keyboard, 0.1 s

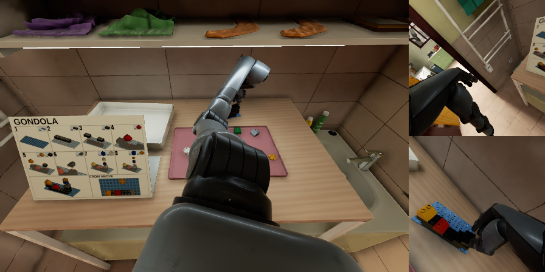R 172 493 765, 0 100 0, -32 0 95, 17, tips 16 29 123, 25 63 126, 6 62 126, -13 41 63. L -507 246 -32, 0 100 0, 96 0 -27, 96, tips 17 13 122, 29 -106 123, 6 -107 125, -18 -107 121. Base. Head -75 45. Camera 594, 0 70 71, 100 0 0

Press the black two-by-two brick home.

R> a1 f1 q1 z31 index 0 -3 -1 middle 0 3 0
